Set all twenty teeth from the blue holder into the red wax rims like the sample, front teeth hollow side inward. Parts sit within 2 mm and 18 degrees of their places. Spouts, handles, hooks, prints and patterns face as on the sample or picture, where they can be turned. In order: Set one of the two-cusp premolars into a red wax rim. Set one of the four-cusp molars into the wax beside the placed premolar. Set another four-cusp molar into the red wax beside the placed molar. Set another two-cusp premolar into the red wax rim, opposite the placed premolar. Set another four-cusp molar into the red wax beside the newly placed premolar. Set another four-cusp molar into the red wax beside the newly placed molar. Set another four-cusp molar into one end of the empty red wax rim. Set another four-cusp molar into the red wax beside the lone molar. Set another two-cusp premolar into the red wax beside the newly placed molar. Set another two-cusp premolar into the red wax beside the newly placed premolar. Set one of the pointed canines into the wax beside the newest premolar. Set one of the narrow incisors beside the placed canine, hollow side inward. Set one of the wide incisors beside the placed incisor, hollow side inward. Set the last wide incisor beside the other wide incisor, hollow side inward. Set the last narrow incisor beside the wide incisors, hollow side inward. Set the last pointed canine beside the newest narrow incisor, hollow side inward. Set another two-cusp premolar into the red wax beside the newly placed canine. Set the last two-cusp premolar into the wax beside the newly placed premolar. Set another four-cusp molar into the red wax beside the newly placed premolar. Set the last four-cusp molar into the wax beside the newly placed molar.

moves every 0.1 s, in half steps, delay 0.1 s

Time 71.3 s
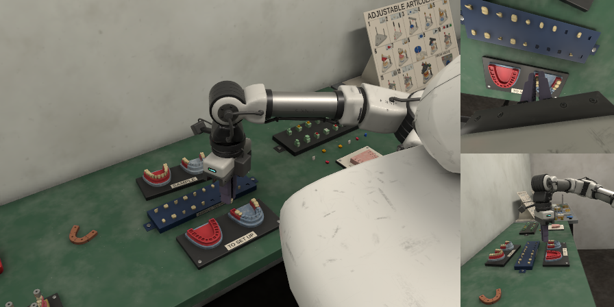C537 R498658424500600499554501584007e588608422

R508504494500538500500
R505510495499534502500
R502510499500524500500
R500504500500512500500
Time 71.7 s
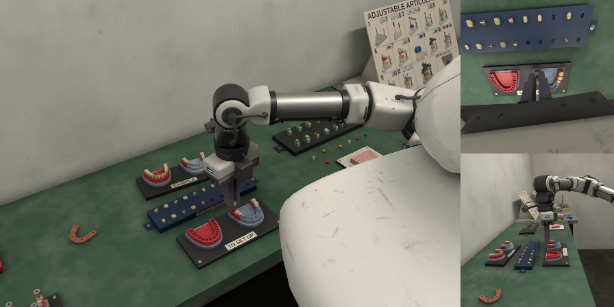C537 R499659423500600500575500567007e590605420

hold
hold
hold
R500508500
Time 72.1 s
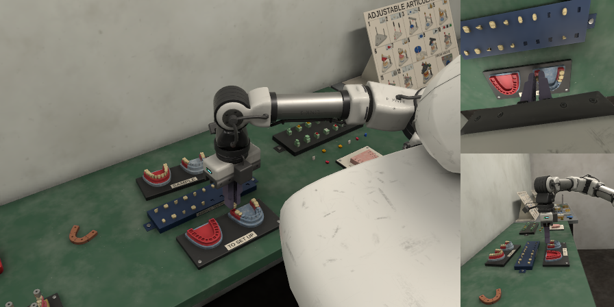C537 R499660423500600500578500563007e590605420

R500516500
R500516500
R500512500
R500510500
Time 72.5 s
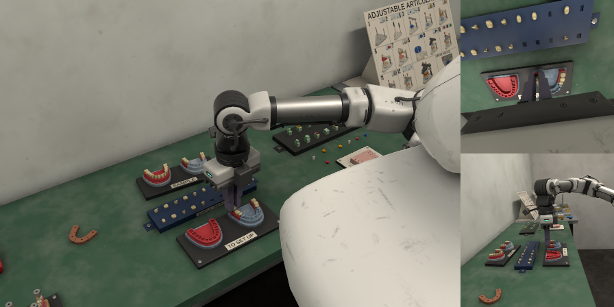C537 R499662423500600500578500563007e590606420

R500510500
R500514500
R500518500
R500520500
